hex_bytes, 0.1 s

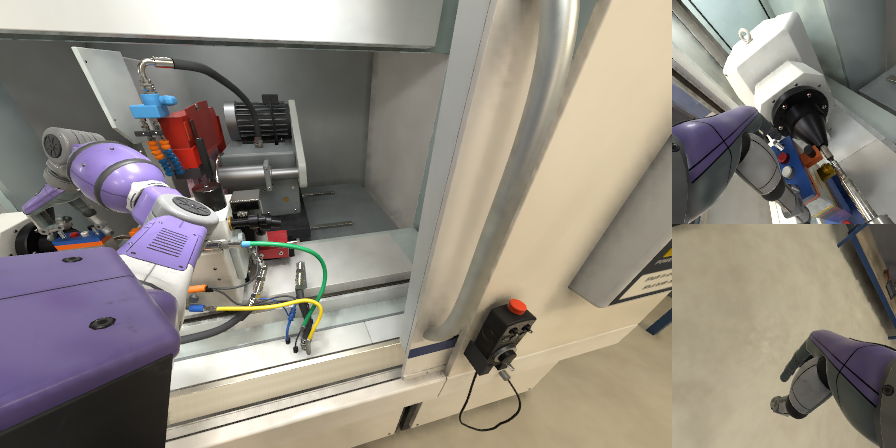R 330 817 -271, -32 88 -36, 90 39 16, 13, tips 14 27 125, 15 67 125, 6 43 74, -10 40 66. L -606 295 439, -1 100 0, 98 1 21, 68, tips 15 11 123, 15 -102 125, 6 -44 74, -10 -40 66. Base. Head 37 31. Camera 1457, 0 52 85, 100 0 0

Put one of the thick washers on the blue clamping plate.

800800800800800800DDD8008008008008008008008008008008008007927F774D800800800494800800800800800800800800800800800800800800800800800
